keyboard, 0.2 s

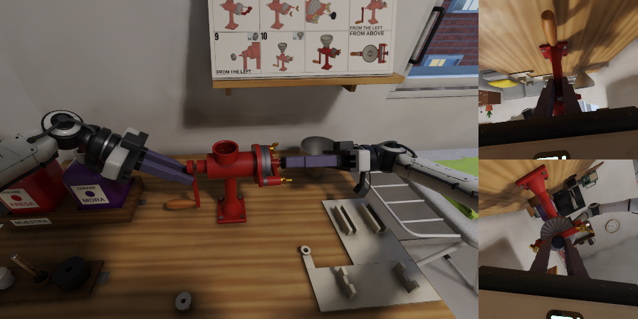R 117 316 396, -100 -1 -7, 7 -57 -82, 28. L -125 344 377, 84 54 8, -9 -1 100, 17. Base. Head -6 38. Camera 478, 0 61 79, 100 0 0

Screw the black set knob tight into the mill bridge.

R> x28 L> d8 x17
